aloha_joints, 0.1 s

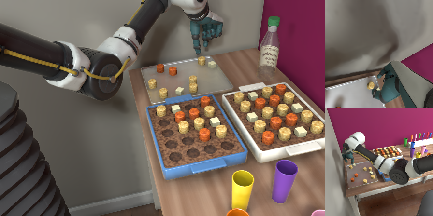R joints 47 2 70 2 -75 -1, 677 -243 65, -1 0 -100, 100 1 -1, 21, tips 15 22 124, 15 72 125, 6 44 74, -10 41 66, -22 39 59. Torso joints 259. Base. Camera -72 -613 487, 64 46 -61, 53 -84 -8
[0.827, 0.029, 1.227, 0.033, -1.304, -0.016, 0.21, 0.015, 0.022, 0.124, 0.015, 0.072, 0.125, 0.006, 0.044, 0.074, -0.010, 0.041, 0.066, -0.022, 0.039, 0.059, 0.259, 0.000, 0.000, 0.000]

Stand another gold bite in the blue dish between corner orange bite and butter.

[0.804, 0.029, 1.184, 0.034, -1.236, -0.018, 0.21, 0.015, 0.022, 0.124, 0.015, 0.072, 0.125, 0.006, 0.044, 0.075, -0.010, 0.041, 0.066, -0.021, 0.039, 0.059, 0.259, 0.000, 0.000, 0.000]
